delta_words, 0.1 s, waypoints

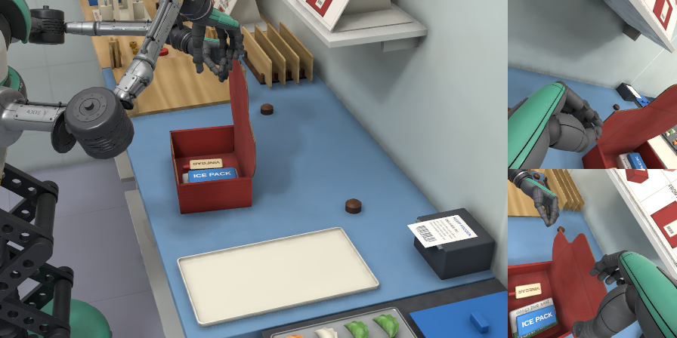R -93 646 1462, 0 100 0, 58 0 82, 73, tips 15 3 124, 21 91 125, 4 91 125, -13 91 121, -27 92 108. L -95 792 1725, 17 31 -94, -99 4 -16, 0, tips 15 -41 124, 21 -51 126, 4 -49 125, -13 -51 122, -28 -53 109. Base. Camera 975, -1 53 85, 100 1 0

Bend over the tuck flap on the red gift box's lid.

R right 25 up 4 away 7 tipaway 0 open 1t500500500i500501500r500500500l500500500 L right 3 tipaway 0t501498499i500502499m500501500r500500500l500499500 B500500500
